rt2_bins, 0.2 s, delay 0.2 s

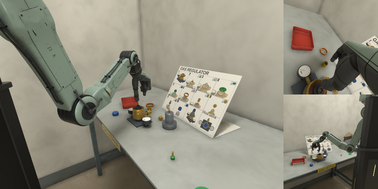R 336 515 935, 1 3 -100, 46 89 3, 44, tips 19 12 149, 20 100 150, 8 52 89, -13 49 80. Base. Camera 365 -385 1235, -3 95 -31, 100 1 -6

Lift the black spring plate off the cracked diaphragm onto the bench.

0 124 118 118 128 128 128 156 128 128 128 128 128 128 128 128 128 128 128 128 128 128 128
